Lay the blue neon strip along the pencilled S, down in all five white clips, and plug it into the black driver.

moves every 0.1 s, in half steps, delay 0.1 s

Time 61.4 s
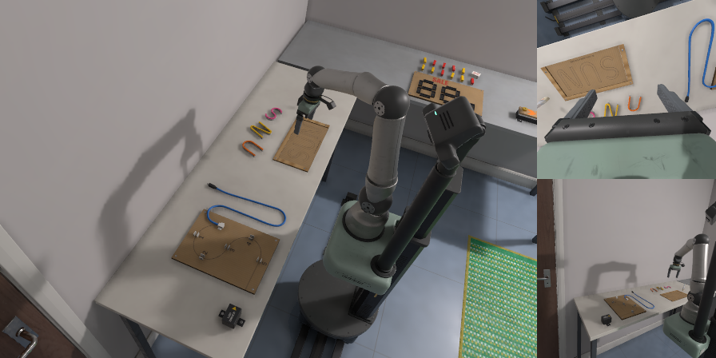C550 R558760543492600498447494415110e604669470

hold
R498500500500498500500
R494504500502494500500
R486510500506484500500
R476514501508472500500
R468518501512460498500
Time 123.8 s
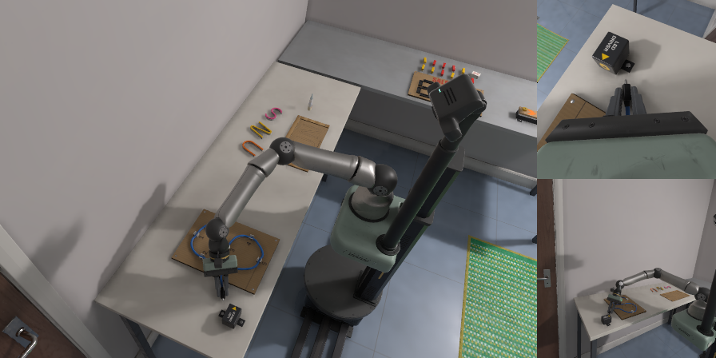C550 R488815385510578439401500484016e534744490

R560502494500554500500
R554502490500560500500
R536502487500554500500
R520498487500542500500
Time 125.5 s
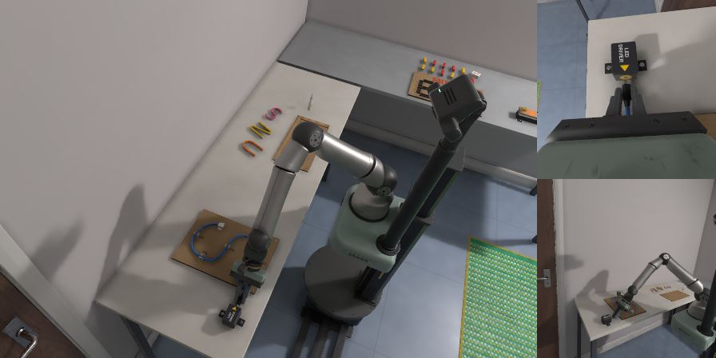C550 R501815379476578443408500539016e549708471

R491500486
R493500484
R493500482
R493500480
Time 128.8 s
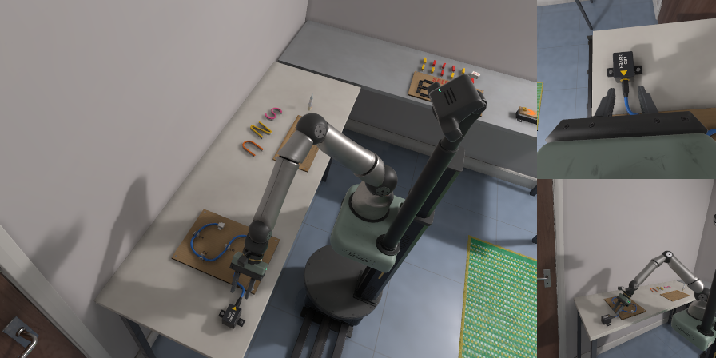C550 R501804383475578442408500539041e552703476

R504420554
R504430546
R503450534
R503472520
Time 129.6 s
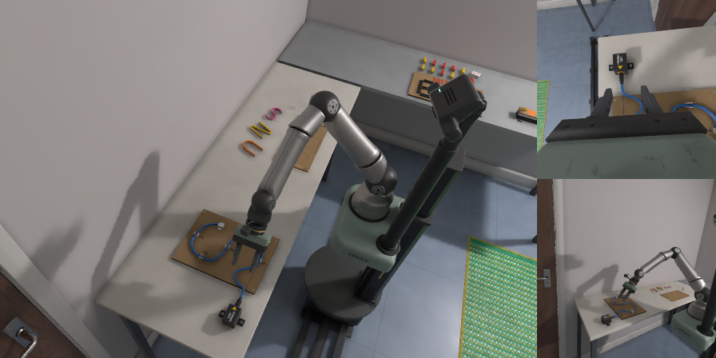C550 R502785396476578443408500539051e562694494

hold
hold
hold
hold
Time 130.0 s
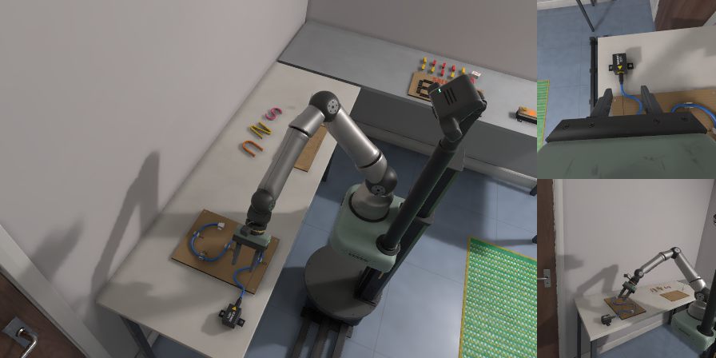C550 R502785396476578443408500539051e562695494

hold
hold
hold
hold
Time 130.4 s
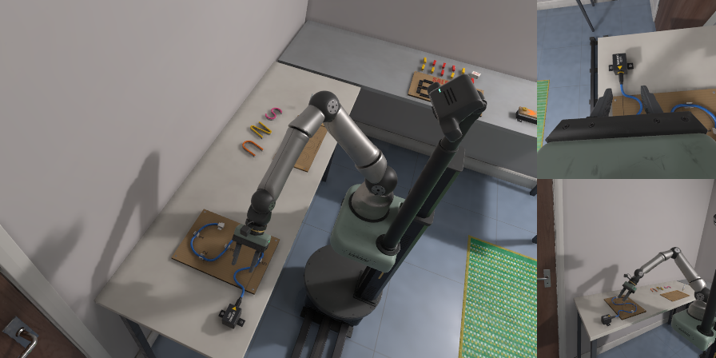C550 R502785396476578443408500539051e562695494

hold
hold
hold
hold
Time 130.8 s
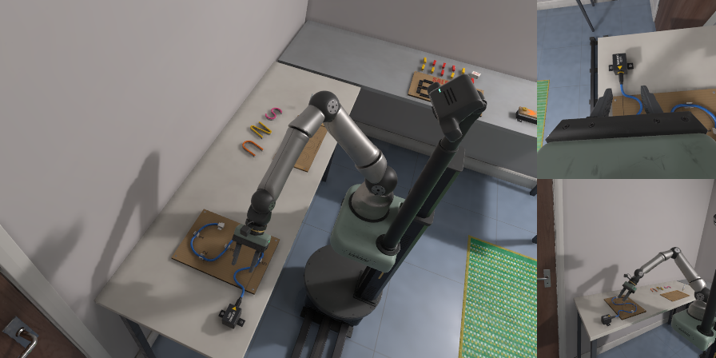C550 R502785396476578443408500539051e562695494

done
